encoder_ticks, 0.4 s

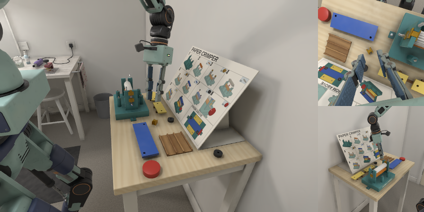R joints -5 39 15 100 -24 58 -1, 473 75 121, -16 -24 -96, -58 81 -11, 33. Torso joints 391. Base. Camera 329 -490 399, 25 84 -49, 96 -27 2
1994,2495,2222,3186,1776,2704,2036,33,391,0,0,2048

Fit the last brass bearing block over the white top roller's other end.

1974,2655,2222,3046,1719,2813,1885,33,391,0,0,2048
